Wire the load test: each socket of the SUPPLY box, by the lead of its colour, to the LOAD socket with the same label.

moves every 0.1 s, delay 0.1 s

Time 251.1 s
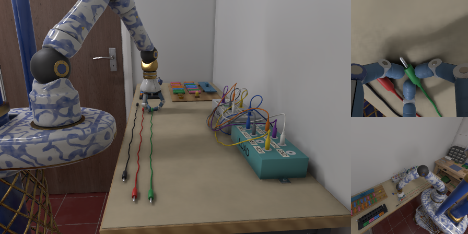C518 R471593556500600500557500418016t500484633i515508633m487507633e441471510

Rt500503497i492495495m506497495
hold
hold
R502497500500502500500
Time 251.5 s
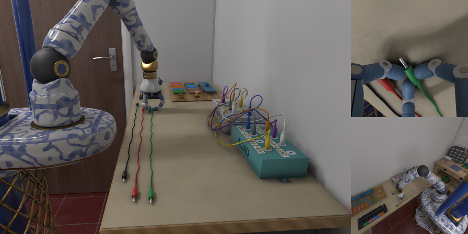C518 R471593556500600500557500418012t500485631i514508632m489505630e441471510

R505495500500506500500
R508496500500510500500
R510498501500513500500
R511499501500514500500
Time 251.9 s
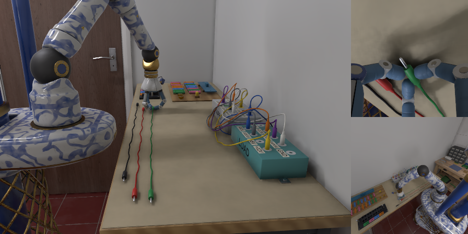C518 R473592556500600500550500413012t500485631i514508632m489504630e441471510

R511499501500514500500
R508502500500511500500
R506503500500507500500t500502499i494497497m503500499
R503502500500504500500t500501500i498499499m501500500
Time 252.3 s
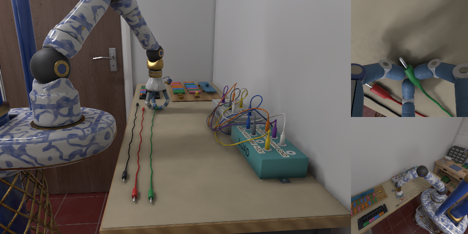C518 R477592556500600500532500405012t500485631i514508632m489504630e442472511

R501501500t500499500i501500500m499500500
Rt500498500i501500500m499501500
Rt500498500i501501500m498501500
Rt500497500i502501499m498502500
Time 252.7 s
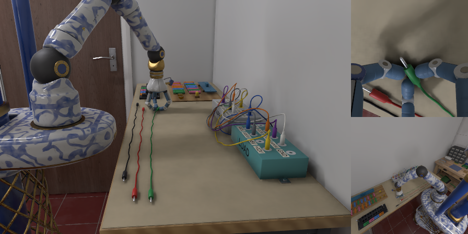C518 R478593557500600500529500404014t500484631i515508633m488504631e442473511

Rt500495500i504502499m495504500
Rt500496501i503502500m495505501
Rt500497501
Rm497503502
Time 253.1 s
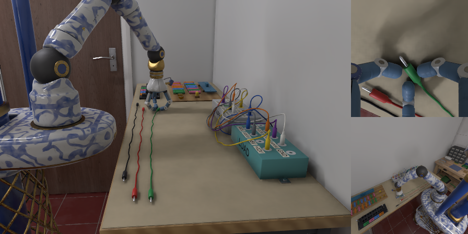C518 R478593556500600500529500404023t500480631i518510632m484508631e442473511

hold
hold
R500498500
R500497500
R500497500
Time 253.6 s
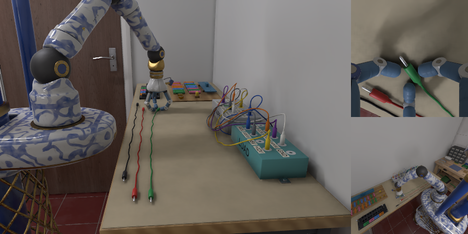C518 R478593556500600500529500404027t500478632i519511632m481511633e442473511

R500498500
hold
hold
R500494498505504500500
